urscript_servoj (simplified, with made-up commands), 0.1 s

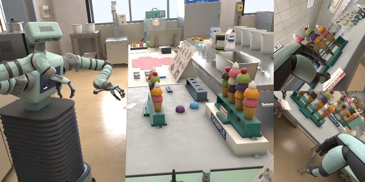R joints 74 103 -30 141 117 -81 71, 413 -230 1006, 0 0 -100, 94 34 0, 37, tips 13 14 105, 17 64 106, 3 64 105. L joints 57 65 -63 134 4 -73 109, 536 124 859, 64 -20 -75, -71 22 -67, 25, tips 13 -21 104, 18 -58 105, 3 -58 105. Torso joints 146. Base. Camera 1100 -1087 1398, -33 88 -35, 94 33 -6
right: servoj([1.2893, 1.7980, -0.5249, 2.4523, 2.0405, -1.4219, 1.2439])
right: rq_move(137)
right: set_thumb([0.013, 0.014, 0.105])
right: set_index([0.017, 0.064, 0.106])
right: set_middle([0.003, 0.064, 0.105])
left: servoj([1.0035, 1.1404, -1.1066, 2.3329, 0.0775, -1.2761, 1.9076])
left: rq_move(177)
left: set_thumb([0.013, -0.021, 0.104])
left: set_index([0.018, -0.058, 0.105])
left: set_middle([0.003, -0.058, 0.105])
set_torso([0.146])
set_base([0.000, 0.000, 0.0000])

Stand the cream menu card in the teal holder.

right: servoj([1.2888, 1.7967, -0.5258, 2.4522, 2.0389, -1.4226, 1.2448])
right: rq_move(136)
right: set_middle([0.003, 0.065, 0.105])
left: servoj([0.8829, 1.0561, -1.1306, 2.2904, -0.2518, -1.3269, 2.0224])
left: rq_move(176)
left: set_thumb([0.013, -0.020, 0.104])
set_base([0.000, 0.000, -0.0001])
